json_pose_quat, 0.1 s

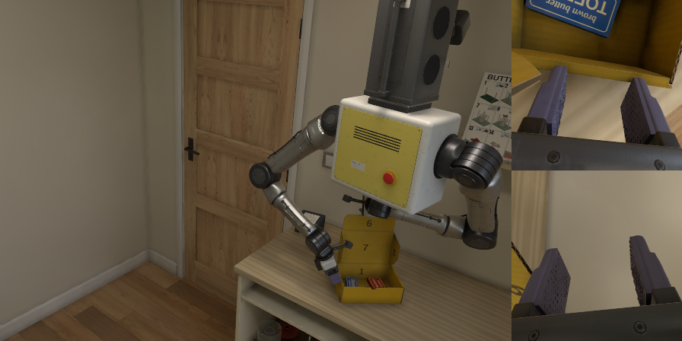R 218 197 345, 58 74 -35, 21 28 94, 56. L 56 172 81, 37 -29 -88, -62 -79 0, 52. Base. Camera -1137 -660 1076, 62 69 -38, 76 -65 6
{"right": {"position": [0.218, 0.197, 0.345], "rotation": [0.188, 0.266, 0.776, 0.540], "gripper": 0.056}, "left": {"position": [0.056, 0.172, 0.081], "rotation": [0.081, 0.916, -0.317, 0.232], "gripper": 0.052}, "base": [0.000, 0.000, 0.000]}

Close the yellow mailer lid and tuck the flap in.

{"right": {"position": [0.218, 0.196, 0.344], "rotation": [0.188, 0.266, 0.777, 0.539]}, "left": {"position": [0.055, 0.172, 0.072], "rotation": [0.074, 0.919, -0.318, 0.220]}}
